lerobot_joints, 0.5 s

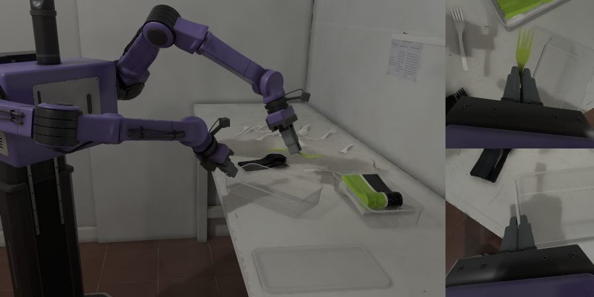R joints 90 -9 77 70 83 39 -19, 475 287 905, 15 68 -71, 99 -7 14, 5. L joints 134 -13 -38 94 -124 46 -69, 610 416 972, 46 7 -88, 13 -99 -1, 8. Torso joints 712. Camera 1124 -630 1362, -56 76 -32, 80 60 2
{"right_j1.pos": 90.1, "right_j2.pos": -9.2, "right_j3.pos": 77.4, "right_j4.pos": 70.2, "right_j5.pos": 82.6, "right_j6.pos": 39.1, "right_j7.pos": -19.0, "right_grip.pos": 6, "left_j1.pos": 134.0, "left_j2.pos": -12.8, "left_j3.pos": -38.4, "left_j4.pos": 93.8, "left_j5.pos": -123.8, "left_j6.pos": 46.0, "left_j7.pos": -68.9, "left_grip.pos": 9, "t1.pos": 711.5}

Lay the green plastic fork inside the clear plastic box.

{"right_j1.pos": 90.1, "right_j2.pos": -9.1, "right_j3.pos": 77.4, "right_j4.pos": 70.2, "right_j5.pos": 82.5, "right_j6.pos": 39.1, "right_j7.pos": -18.9, "right_grip.pos": 7, "left_j1.pos": 133.0, "left_j2.pos": -11.2, "left_j3.pos": -26.4, "left_j4.pos": 94.0, "left_j5.pos": -119.4, "left_j6.pos": 42.0, "left_j7.pos": -85.3, "left_grip.pos": 7, "t1.pos": 711.6}
